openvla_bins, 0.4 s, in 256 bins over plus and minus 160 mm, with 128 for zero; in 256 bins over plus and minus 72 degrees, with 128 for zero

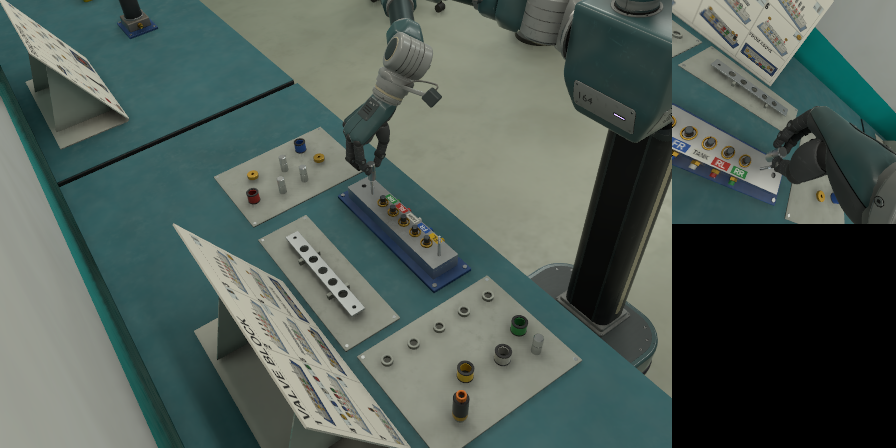R 68 -119 1225, 10 69 72, -86 42 -29, 10, tips 15 32 124, 24 58 126, 6 57 126, -10 42 58, -22 41 52. Base. Camera 1733, -11 -70 -71

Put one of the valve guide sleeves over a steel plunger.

141 146 135 127 126 125 0 128 126 129 128 128 128 128 128 128 128 128 129 128 127 129 128 128 128
